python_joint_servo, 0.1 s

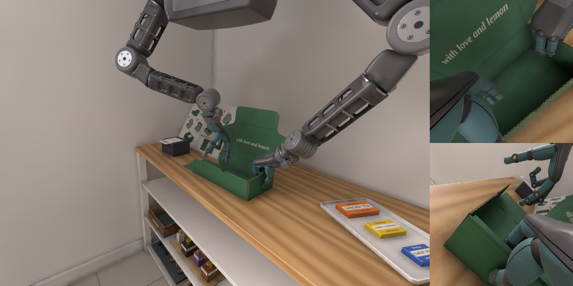R joints -9 53 -79 93 46 7 -52, 60 -166 823, 16 11 -98, 8 99 12, 4, tips 17 31 125, 23 51 125, 7 50 124, -11 44 56. L joints -28 24 -67 107 -31 -65 60, 19 14 894, -34 10 -93, -89 29 36, 94, tips 15 8 124, 24 -101 125, 6 -101 125, -10 -41 66. Torso joints 721. Base. Camera -619 -440 1185, 78 56 -29, 59 -81 3
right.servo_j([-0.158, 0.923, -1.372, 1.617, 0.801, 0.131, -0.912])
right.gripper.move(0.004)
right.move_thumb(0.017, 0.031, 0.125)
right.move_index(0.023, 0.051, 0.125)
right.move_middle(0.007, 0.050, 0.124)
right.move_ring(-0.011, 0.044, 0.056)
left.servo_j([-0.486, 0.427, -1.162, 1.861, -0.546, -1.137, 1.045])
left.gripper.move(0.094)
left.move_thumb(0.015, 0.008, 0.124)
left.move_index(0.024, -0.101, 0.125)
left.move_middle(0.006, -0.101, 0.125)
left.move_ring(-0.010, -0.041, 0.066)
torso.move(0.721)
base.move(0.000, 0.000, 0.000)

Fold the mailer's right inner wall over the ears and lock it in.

right.servo_j([-0.150, 0.921, -1.383, 1.613, 0.800, 0.137, -0.904])
right.gripper.move(0.000)
right.move_thumb(0.016, 0.047, 0.120)
right.move_index(0.022, 0.043, 0.122)
right.move_middle(0.006, 0.043, 0.121)
right.move_ring(-0.010, 0.043, 0.056)
left.servo_j([-0.485, 0.426, -1.162, 1.857, -0.546, -1.136, 1.045])
left.move_thumb(0.015, 0.008, 0.125)
left.move_ring(-0.010, -0.041, 0.065)
